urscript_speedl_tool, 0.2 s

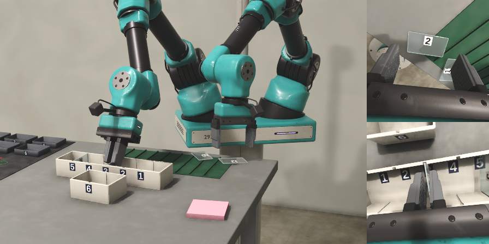R -170 400 1264, -19 86 -46, -93 0 38, 9. L 129 395 1393, -3 99 -11, -95 -6 -29, 84. Camera 445, 0 24 97, 100 0 0

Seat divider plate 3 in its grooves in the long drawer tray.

speedl(in_tool([0.000, 0.000, 0.000, 0.00, 0.00, 0.00]), a=5) # right
rq_move(219) # right
speedl(in_tool([0.000, 0.000, 0.000, 0.00, 0.00, 0.00]), a=5) # left
rq_move(27) # left
